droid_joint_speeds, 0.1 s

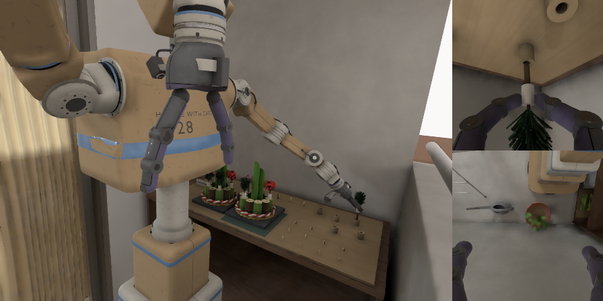R joints 141 34 -109 114 -84 42 75, 324 -249 465, 0 0 -100, 0 100 0, 126, tips 0 -74 146, 0 74 147. L joints 14 58 -31 62 -11 -25 -4, 441 685 95, 57 44 -69, -61 80 0, 11, tips 0 15 146, 0 -13 146. Torso joints 604. Base. Camera 533 -480 560, -56 80 -23, 81 59 5

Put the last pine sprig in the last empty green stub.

[0.00, 0.00, 0.00, 0.00, 0.00, 0.00, 0.00, 0.00, 0.000, 0.000, 0.000, 0.000, 0.000, 0.000, -0.54, 0.37, 0.29, 0.91, -0.14, -0.77, 0.69, 1.00, 0.000, 0.000, 0.000, 0.000, 0.000, 0.000, 0.000, 0.000, 0.000, 0.00]
